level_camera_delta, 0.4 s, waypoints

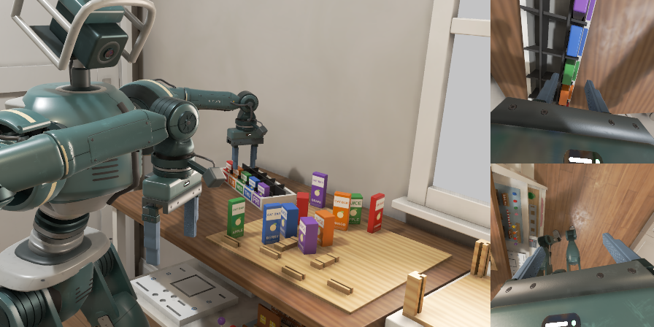R -101 404 866, 0 100 0, -39 0 -92, 110. L 21 549 1792, 0 100 1, -92 0 -40, 50. Base. Camera 647, 1 29 96, 100 -4 0

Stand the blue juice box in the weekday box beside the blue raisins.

R500500500500500500500 L558484345499506499500 B500500500
